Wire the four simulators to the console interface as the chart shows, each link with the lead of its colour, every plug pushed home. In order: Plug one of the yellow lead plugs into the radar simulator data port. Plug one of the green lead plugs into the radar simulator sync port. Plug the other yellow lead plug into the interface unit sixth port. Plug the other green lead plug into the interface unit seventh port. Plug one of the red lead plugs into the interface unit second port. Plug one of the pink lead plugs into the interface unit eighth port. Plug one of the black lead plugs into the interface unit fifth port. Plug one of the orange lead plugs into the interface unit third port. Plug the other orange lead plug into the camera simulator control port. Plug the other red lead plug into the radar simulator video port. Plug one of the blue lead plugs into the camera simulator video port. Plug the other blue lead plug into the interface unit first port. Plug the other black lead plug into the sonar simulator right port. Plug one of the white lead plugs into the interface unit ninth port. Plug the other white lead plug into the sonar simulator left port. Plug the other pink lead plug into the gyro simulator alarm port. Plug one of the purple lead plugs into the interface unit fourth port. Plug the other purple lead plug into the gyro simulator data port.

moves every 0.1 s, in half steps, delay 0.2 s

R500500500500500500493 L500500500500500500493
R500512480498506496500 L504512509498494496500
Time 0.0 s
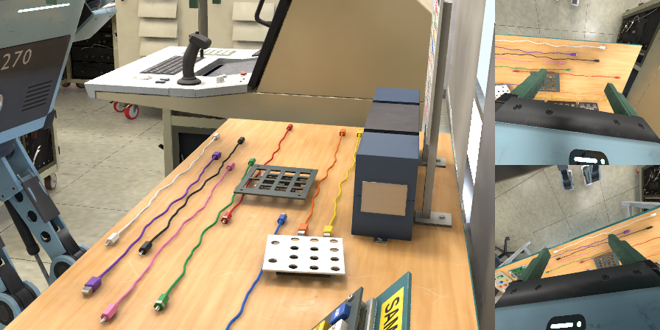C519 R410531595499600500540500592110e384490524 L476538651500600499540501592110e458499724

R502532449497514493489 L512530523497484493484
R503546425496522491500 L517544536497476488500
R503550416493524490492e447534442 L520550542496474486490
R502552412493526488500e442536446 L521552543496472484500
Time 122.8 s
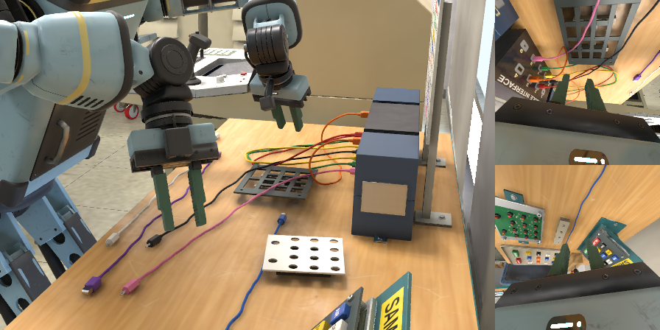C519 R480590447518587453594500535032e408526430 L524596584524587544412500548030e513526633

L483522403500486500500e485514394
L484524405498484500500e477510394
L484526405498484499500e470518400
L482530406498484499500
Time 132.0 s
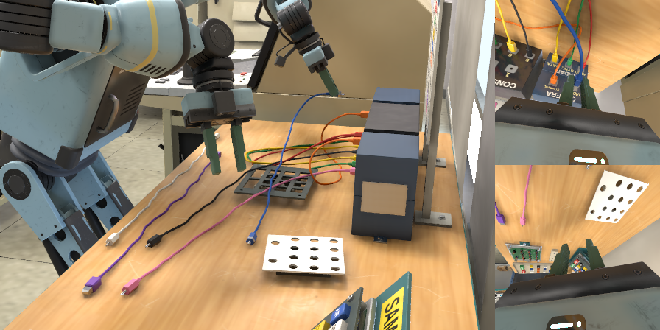C519 R493590502518587453594499534032e421526484 L560596665549587491518500598014e509521737

L553530497500508500500
L547524490
L539520490
L521510493
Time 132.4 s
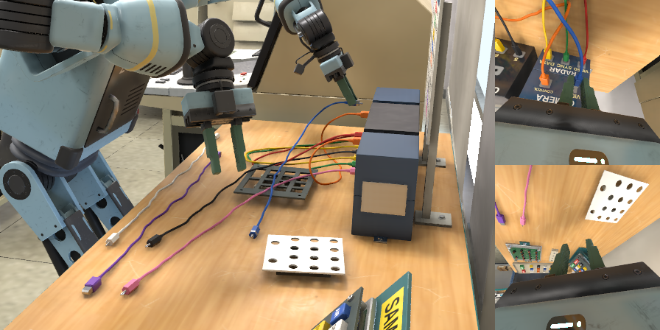C519 R493590501517587453594499534032e421526485 L572602666548587487525500597014e512527735

hold
L500500500
hold
hold
L501500498
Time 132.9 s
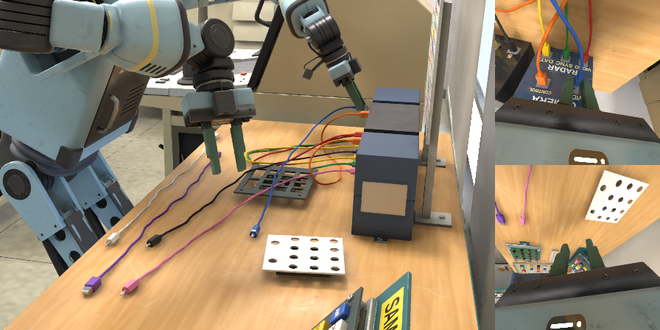C519 R493590501517587453594499534032e421526485 L575603665548587487525500597014e513527733

L505502495
L509502496
L510500497
L510500497
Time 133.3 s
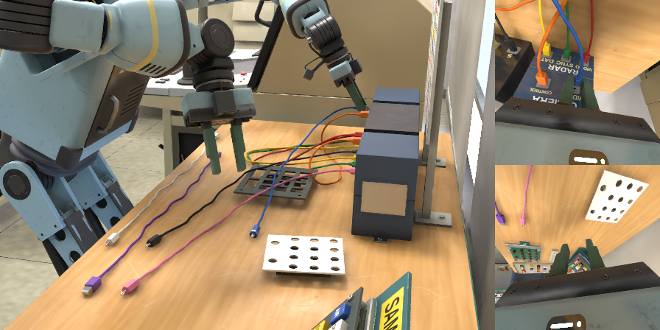C519 R493590501517587453594499534032e421526485 L576604664548587487525500597014e514528732

L509500496
L512502497
L514502496
L516502498
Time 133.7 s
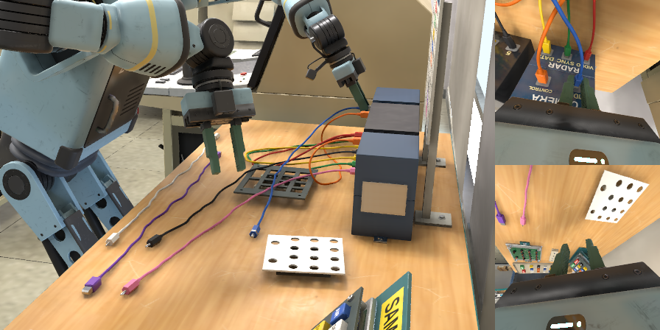C519 R493590502518587453594499534032e421526485 L578603664548587487525500597014e515528731

L520502497
L524502496
L527502493
L523502494
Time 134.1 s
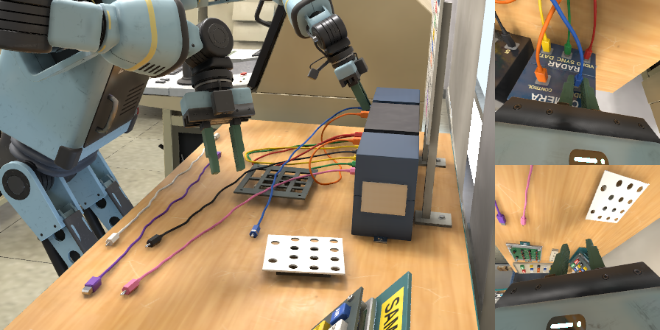C519 R493590502518587453594499534032e421526485 L579603663547587488525500597014e516528730

L522502496498502494500
L510502499
L501502502
L498502501
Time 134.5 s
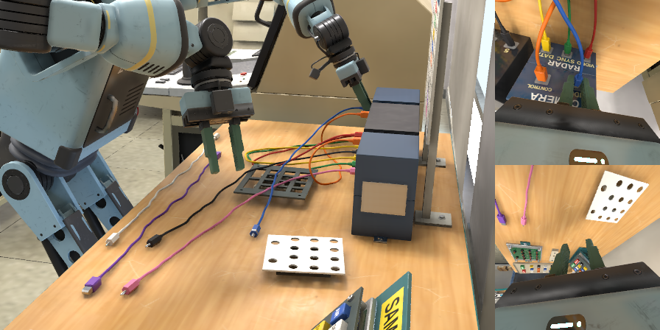C519 R493590502518587453594499534032e421526485 L579603663548587487526500597014e515528730

hold
hold
R507510519500508500500 L500500500500500500511
R514518538500518500500 L498498501500500500512
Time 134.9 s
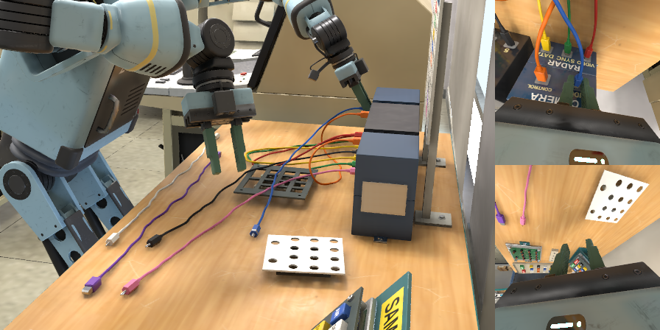C519 R493590501517587453594499534032e421526485 L579603663549586487526500597014e515528731

R520526553500526500500 L486484504
R522530562500532500500 L473466509500500500503e484476519
R522530567500532500500 L452454515e475476531
R522530567500532500500 L435454519501498502500e466480544
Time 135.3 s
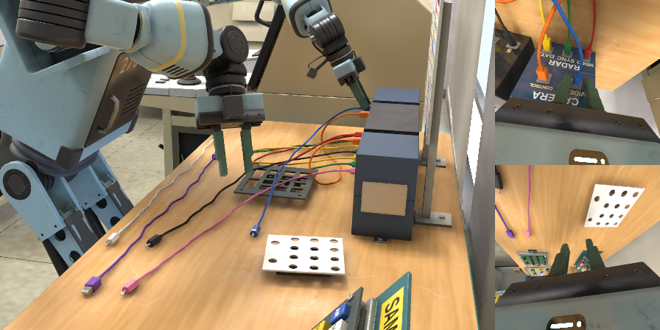C519 R498596514507587451599499513032e439524489 L575598664549586487526500597029e513526733

R522534567501532502500 L428468533501488502500
R523530566500532500500 L439470543500478500500
R523540564500532500500 L454486547500472500500
R521546558500532500500 L471492547500468500503
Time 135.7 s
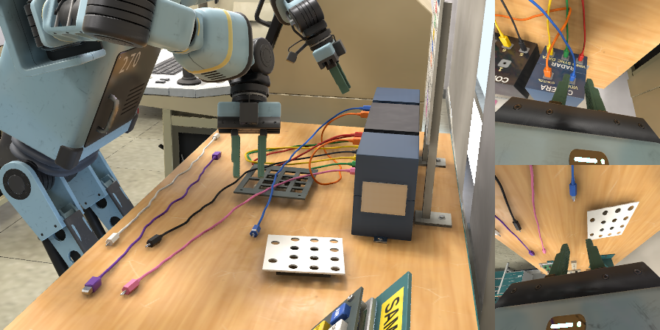C519 R502602527496586450600500492032e459526499 L562592671550586491517500598029e505523743

R514562538502524499500 L481498546501464502500
R506572515502514499500 L485498545500464500500
R501564498500506500500 L486498541502466499500
R498544492 L486498543502468499500e490498509
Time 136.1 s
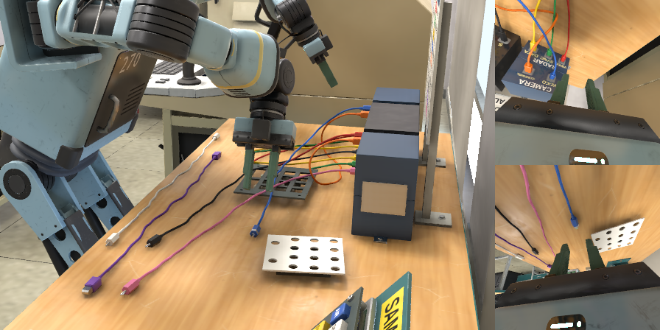C519 R506615535486586452596500473032e469535507 L557591681550586504492501600032e501525748

R498522494 L484500543500468500500e488494509
R499508498 L485500545500466500500e488500511
L487498545500466500500
L486498543500466500500
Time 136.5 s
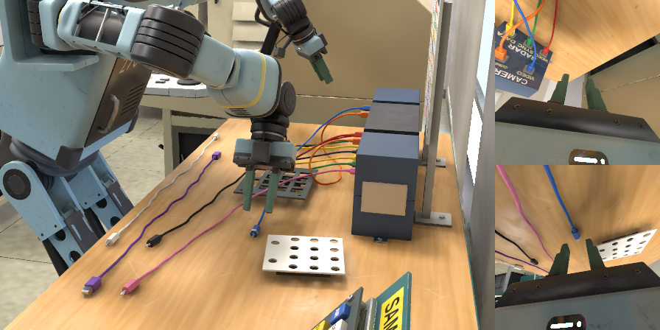C519 R505621534486586452596500473032e470538508 L553590690548586516467500594032e499525750

L484500543501466502500
L486498543500468500500
L489498538500472500500
L489498530500476500500
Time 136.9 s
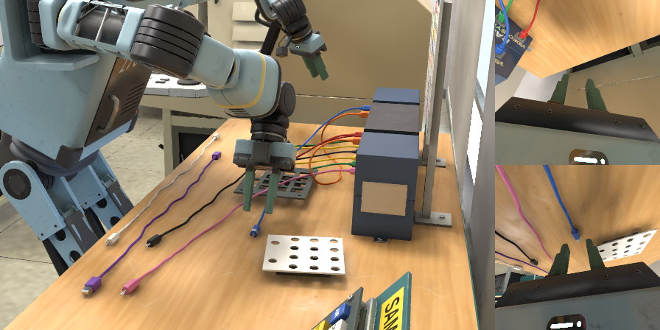C519 R505621534486586452596500473032e470538508 L550590700542586528444501583032e496526752

L494500516
L499500504502496499500
hold
hold
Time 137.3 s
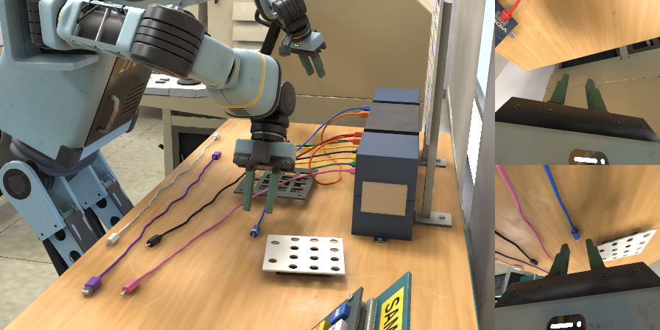C519 R505621534486586452596500473032e470538508 L549590704539586532435500576032e495527753

R498518494500498500497
R496534491500496500496
R495540489500496500500
R496536491501496498500
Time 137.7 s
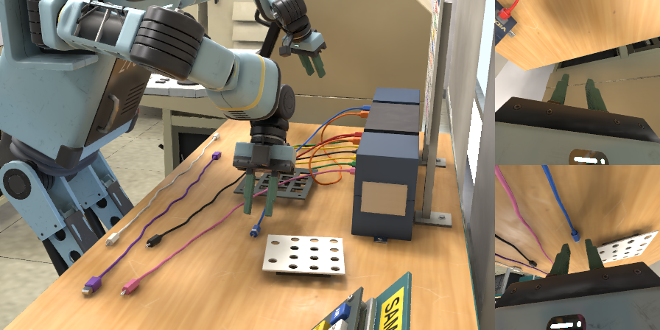C519 R505625533487586451597500474028e469540507 L549590704539586533435500576032e495527753

R497522495
R499508498500498500500
hold
R500500500500500500472
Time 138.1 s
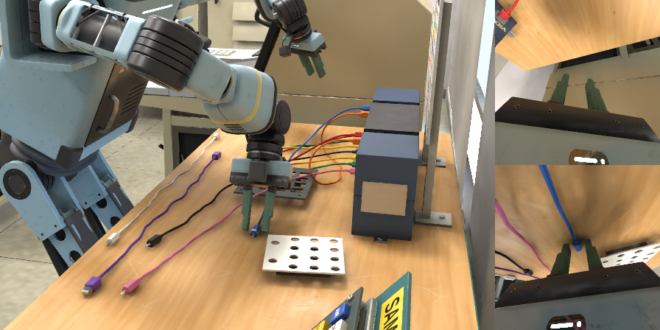C519 R504630532488587452597500476028e469543507 L549590704539586533435500576032e495527753

hold
hold
hold
hold
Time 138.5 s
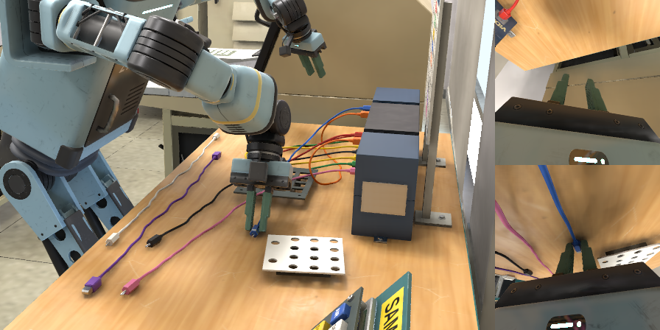C519 R504630532488587452597500476015e469543507 L549590704539586533435500576032e495527753

hold
R501476504500498500500e502480499
R503450510500494500500
R506426521500486500500
R506416531500480500500
R510420545500472500500
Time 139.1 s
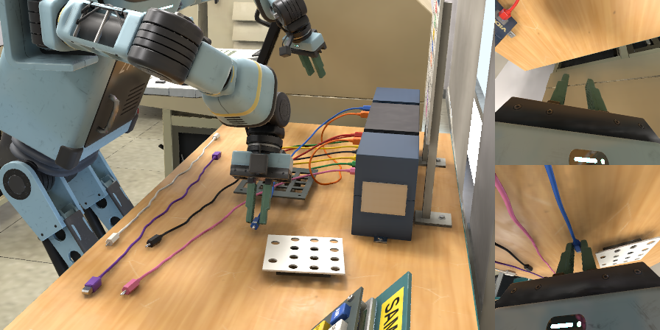C519 R505623533490587451598499480015e469536506 L549590704539586533435500576032e495527753

R512434555499468502500
R515446558498466501500
R516456560500464500500
R513460559500464500500e520466530
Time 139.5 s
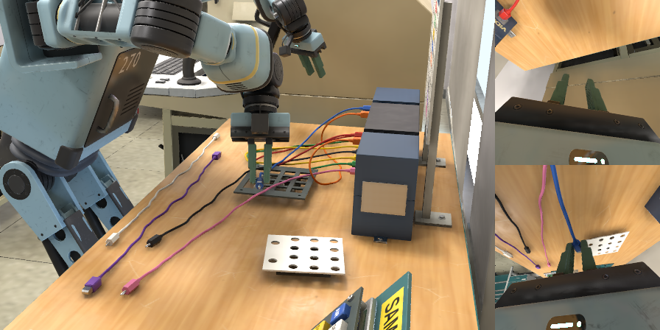C519 R507606544501587450600500502015e472528510 L549590704539586533435500576032e495527753

R513462559500466500500
R514462562500466500500
R516464562500464500500
R517466564500464500500
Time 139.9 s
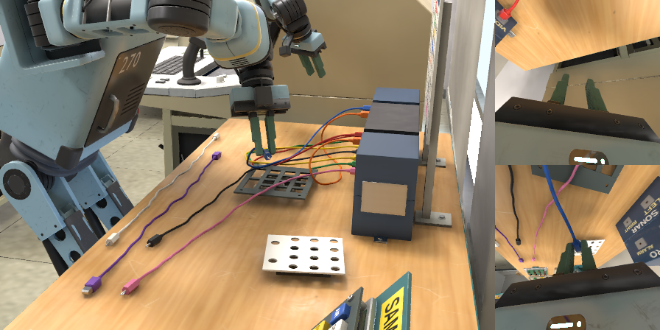C519 R511597557515587452596499529015e476521517 L549590704539586533435500576032e495527753

R520468567500464500500
R523472571500464500500
R525474572500466500500
R528478577500466500500
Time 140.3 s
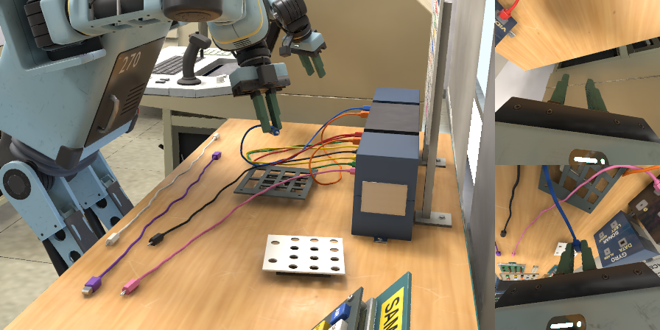C519 R515589573529586459582500557015e481517525 L549590704539586533435500576032e495527753

R531482581500464500500
R537488587502464499500e523492558
R541494593502464499500
R544500596500466500500
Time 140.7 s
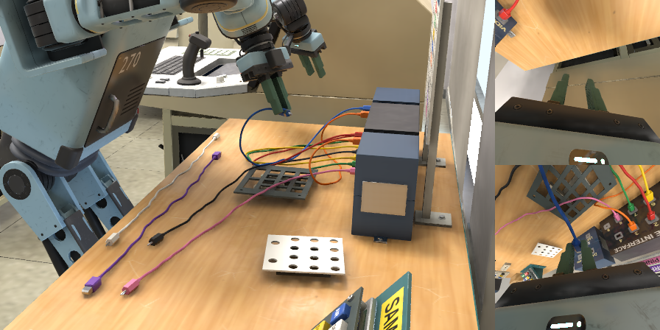C519 R521586589537587466567500574015e486515536 L549590704539586533435500576032e495527753

R548504597499466498500
R553512592499466498500
R557522584499468498500
R566538563501474498500
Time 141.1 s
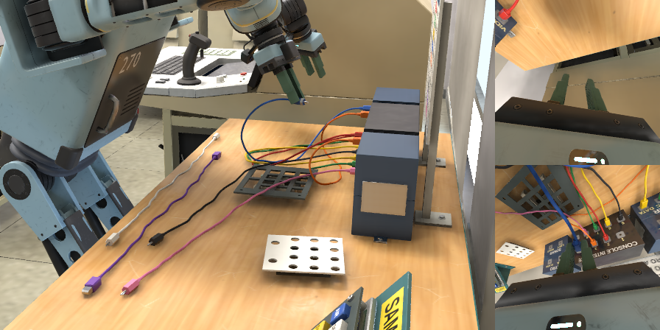C519 R532586610545586477545500589015e491518552 L549590704539586533435500576032e495527753

R571552541501480496500
R571554519499486496500
R567550505499492498500
R561544495501496498500
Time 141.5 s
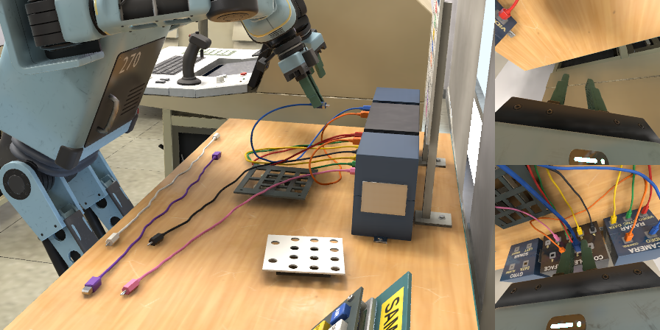C519 R546595622549586485528500596015e494527562 L549590704539586533435500576032e495527753

R555536488
R547530484
R540524486
R523514492
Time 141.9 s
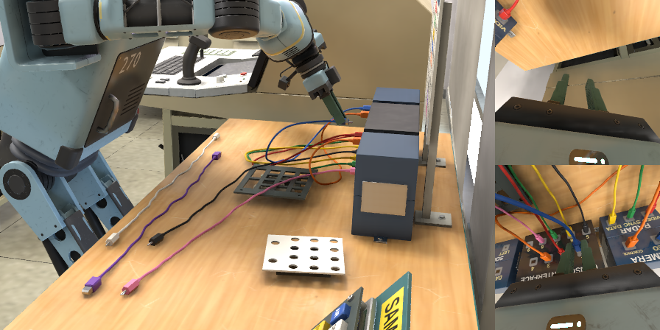C519 R559603621551585487526500597015e494534565 L549590704539586533435500576032e495527753

hold
hold
hold
hold
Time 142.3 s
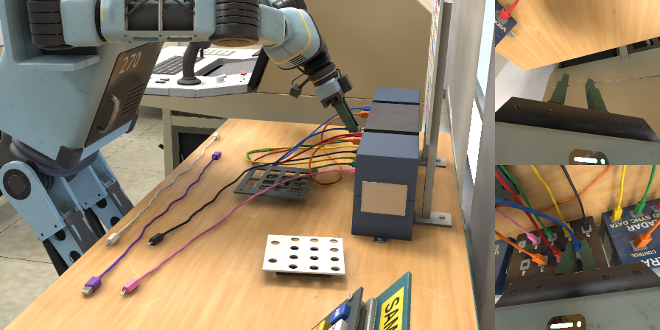C519 R563606620551585487526499597015e494536566 L549590704539586533435500576032e495527753

hold
R504500501499498502500
R509502502499494504500
R511502501
R510502497
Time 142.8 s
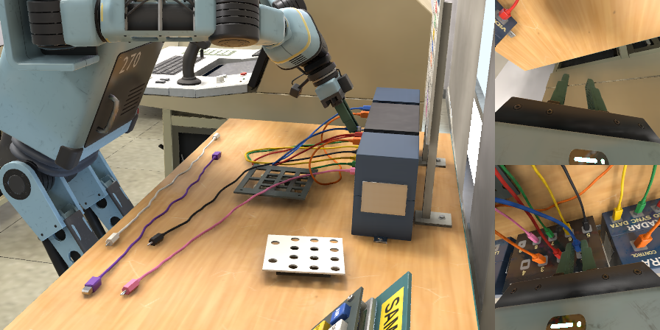C519 R564606620550586487524500597015e494536566 L549590704539586533435500576032e495527753

R510500497
R510500497
R512500497
R514500496
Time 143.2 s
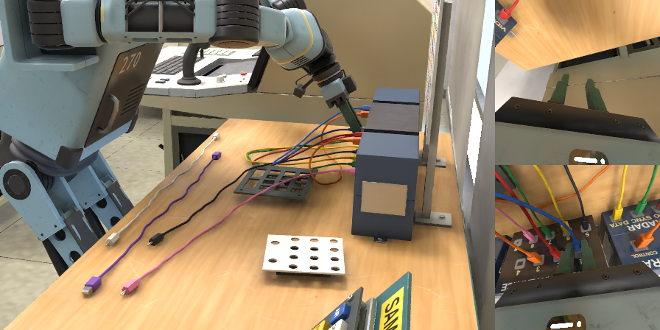C519 R566606620549586488523500597015e494537567 L549590704539586533435500576032e495527753

R517500495
R519500495
R525502493
R529502492
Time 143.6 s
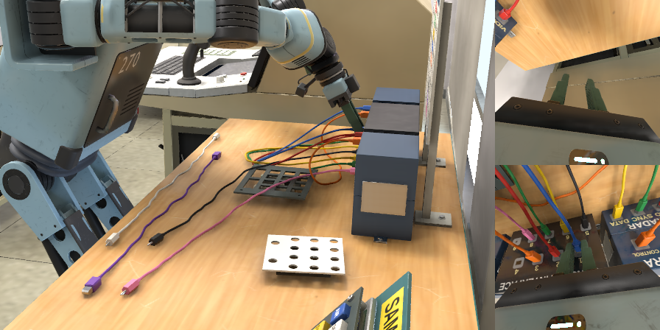C519 R567606620548587488523500597015e494537568 L549590704539586533435500576032e495527753

R523502494
R521502494
R512502497
R499500498
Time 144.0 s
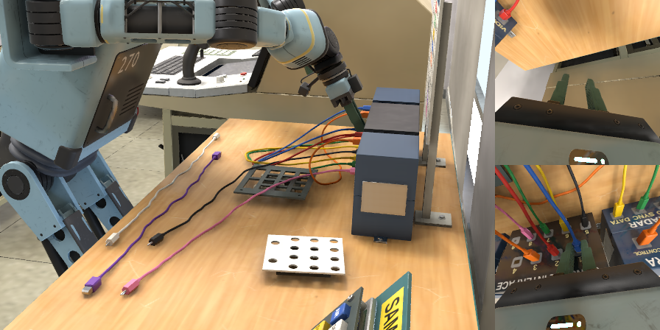C519 R568606619547587488523501597015e494538569 L548589704539586533435500576032e495527753

R498500501
hold
R500500500
hold
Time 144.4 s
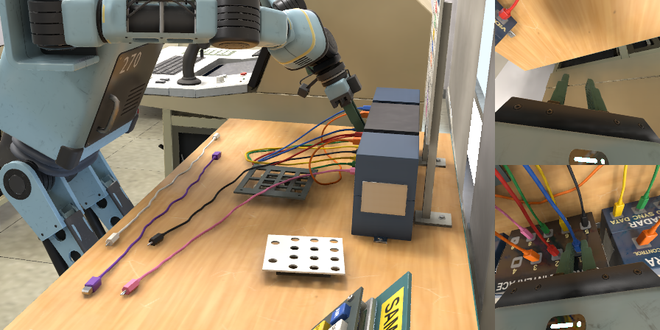C519 R568606619549586488523500597015e495537568 L549590704539586533435500576032e495527753

R500500500500500500511
hold
hold
hold
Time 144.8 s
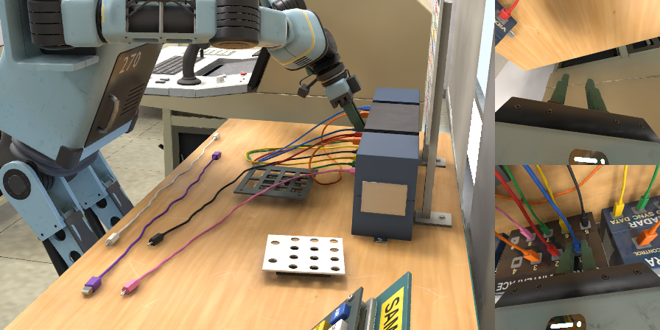C519 R568606619549586488523500597025e494537568 L549590704539586533435500576032e495527753

R496498501
R485482504
R471464508500500500504
R448452514500502500500
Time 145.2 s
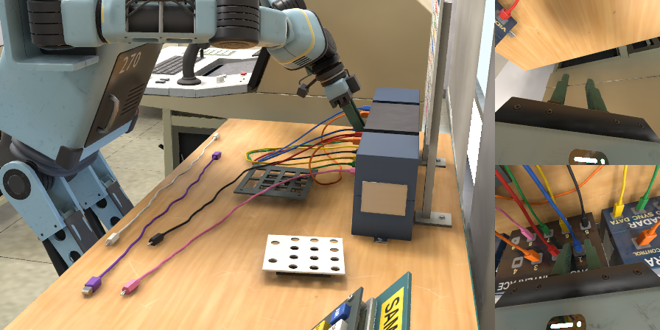C519 R566605620550586488523500597026e494536567 L549590704539586533435500576032e495527753

R427452513501504502500
R420464488501510502500
R426476453501516502500
R437486425501520502500
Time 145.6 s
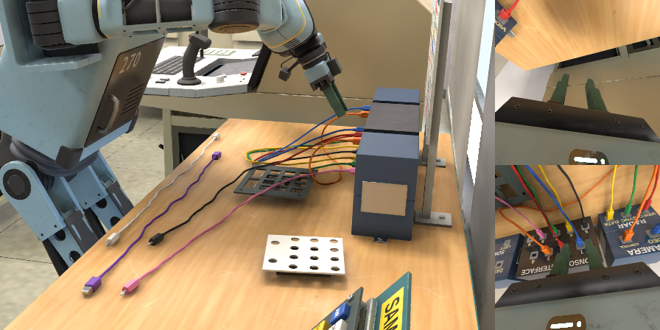C519 R552595621549586487527500596030e494527560 L549590704539586533435500576032e495527753

R449494408501522502503
R458498401499522502500e478476423
R460498401498522501500
R458498401498524501500
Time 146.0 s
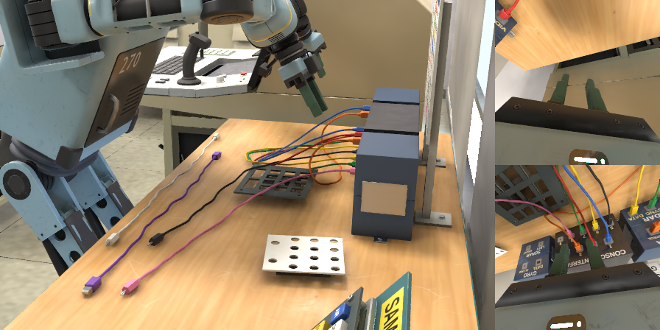C519 R540593602546587480541500591033e490522544 L549590704539586533435500576032e495527753

R458498401501522502500
R460496401501522502500
R460498401500522500500
R458498401498522501500
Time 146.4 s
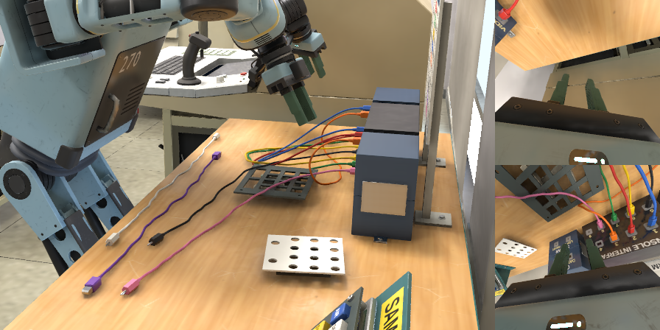C519 R529592578541587472557500582033e482519527 L549590704539586533435500576032e495527753

R458498401498522501500
R460498403501522502500e445492434
R460496403501522502500e440492437
R458496403500522500500e434500439
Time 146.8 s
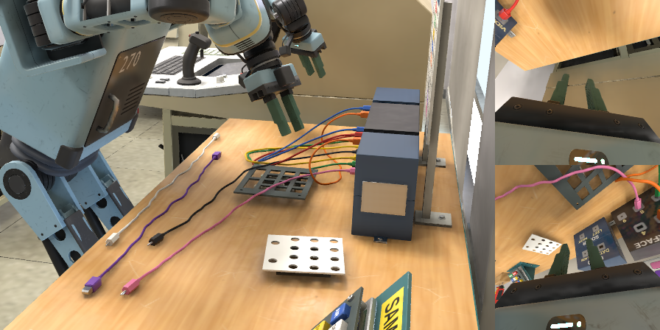C519 R521592559536587466568500573033e471518512 L549590704539586533435500576032e495527753

R458496403498522501500e431502440
R458498403498522501500e427508443
R460496403500522500500e422508448
R458496401500522500500e420508455
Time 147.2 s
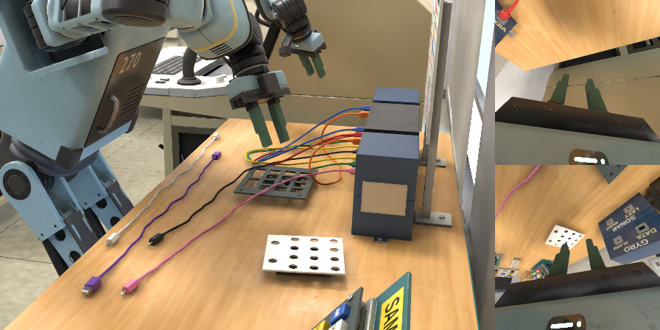C519 R512591538530587460580500561033e455519498 L549590704539586533435500576032e495527753

R458498403498522501500
R458496403498522501500
R461496405500522500500
R462498411500520500500
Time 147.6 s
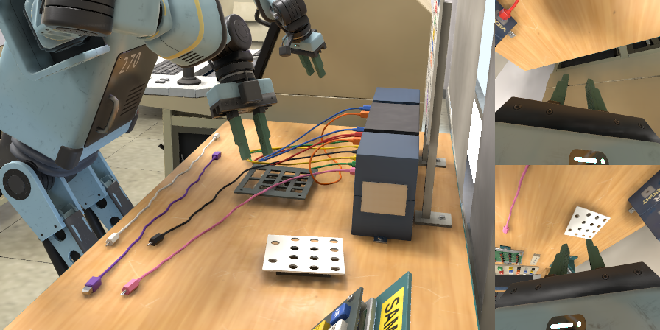C519 R502590514522587455589500545033e437522489 L549590704539586533435500576032e495527753

R465498422498518501500
R480498454498512501500
hold
R502500499
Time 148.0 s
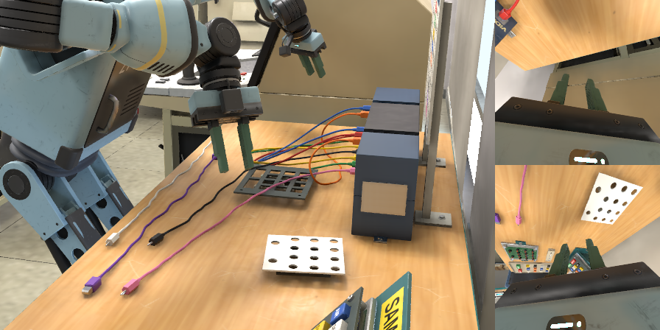C519 R496589501518586453594500535033e423526485 L549590704539586533435500576032e495527753

hold
R500500500 B500499500
B496496500
B489489500
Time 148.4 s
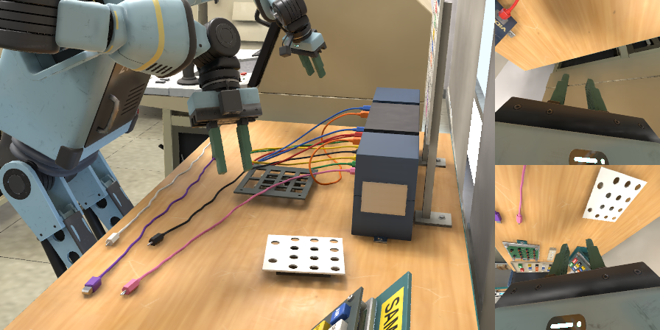C519 R496589500517586453594500535033e423526485 L549590704539586533435500576032e495527753

B481482500
R493500498502500499500 B475475500
R495500497 B470471500
B468468500
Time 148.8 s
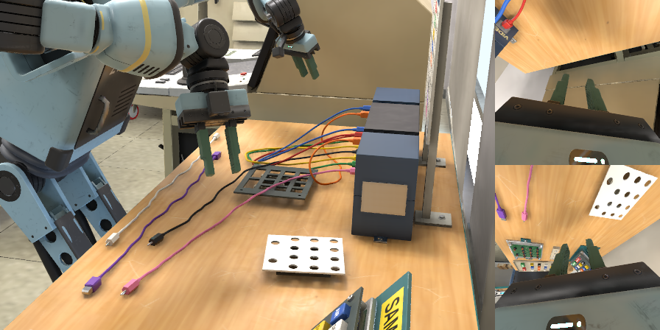C519 R487589496517587453594500535033e414526480 L540590699539586533435500576032e486527748

B468468500
B470470500
B473474500
B478479500
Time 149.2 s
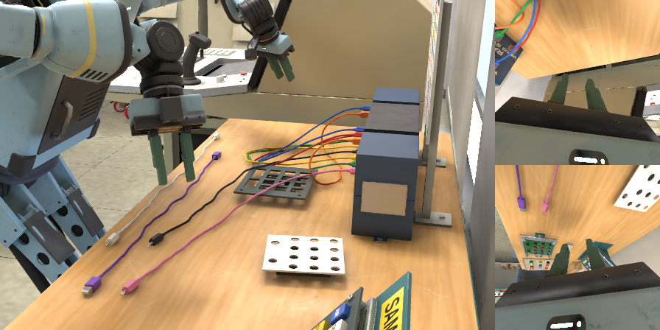C519 R470589486517587453594500535033e397526470 L523590689539586533435500576032e469527738

B485486500
B493493500
hold
hold
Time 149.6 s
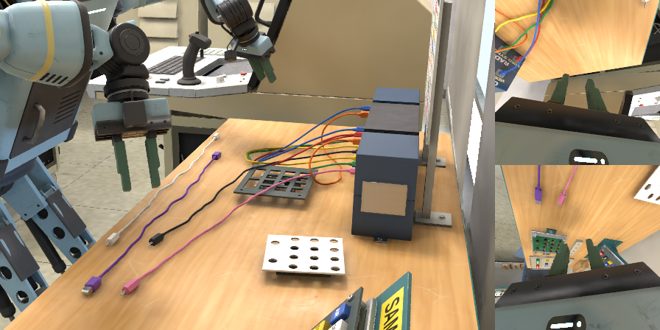C519 R460589481518587453594500535033e388526465 L514589684539586533435500576032e460527734

hold
hold
hold
hold
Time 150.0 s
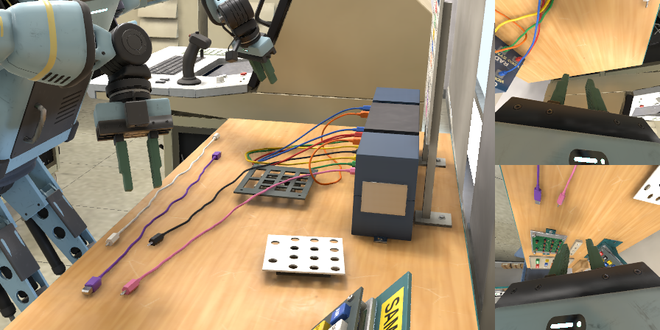C519 R461589481517587453594500535033e389526465 L514590684539586533435500576032e461527734

hold
R501508520500510500500
R501516543500522500500
R501522560500528500500
R501526566500532500500
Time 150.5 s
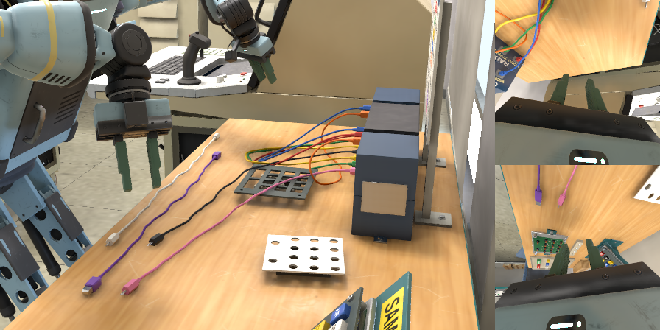C519 R461591486513587452596500527033e394525466 L514590684539586533435500576032e461527734

R501526568500534500500
R502526570500536500500e586500537
R502528570500536500500e583502542
R502526570502534499500e573506543
